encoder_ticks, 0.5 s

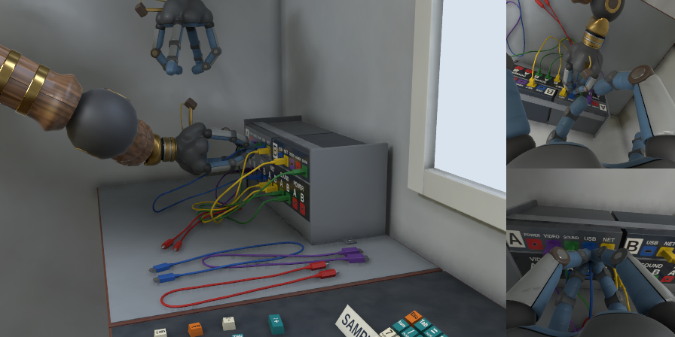R joints 2 60 -101 82 -26 -85 -126, 811 191 950, 100 0 -8, -5 -76 -65, 0, tips 0 -10 178, 9 1 178, 1 9 179, -11 0 179. L joints -55 100 85 103 -101 -92 -72, 675 207 1140, 0 0 -100, -92 39 0, 21, tips 0 21 162, 146 0 158, 0 -20 163, -146 0 157. Torso joints 341. Base. Camera 459 -1057 1209, 27 93 -23, 96 -29 -3
2075,2730,903,2985,1755,1078,618,0,0,-10,178,9,1,178,1,9,179,-11,0,179,1425,3187,3018,3219,898,1006,1231,21,0,21,162,146,0,158,0,-20,163,-146,0,157,341,0,0,2048

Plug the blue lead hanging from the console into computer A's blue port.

2071,2737,911,2954,1760,1106,624,0,0,9,166,-18,0,159,0,-21,158,17,0,159,1429,3185,3021,3213,899,1006,1233,21,0,21,162,147,0,157,0,-20,163,-146,0,158,341,0,0,2048
